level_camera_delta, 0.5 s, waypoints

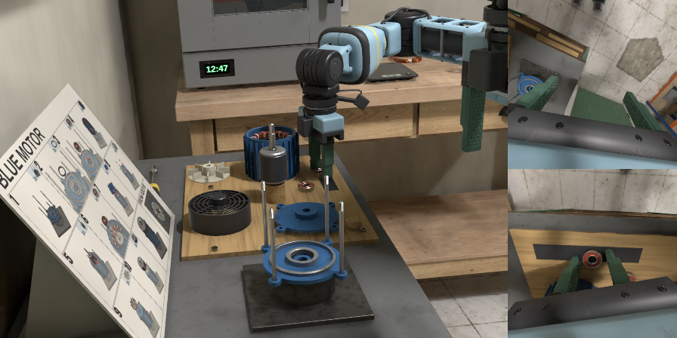R 112 453 1145, 0 100 0, 35 0 -94, 43. L 248 228 579, 0 100 0, 29 0 -96, 110. Base. Camera 479, -2 36 93, 100 6 0

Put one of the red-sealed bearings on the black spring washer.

R499482496501501500483 L500500500 B500500500
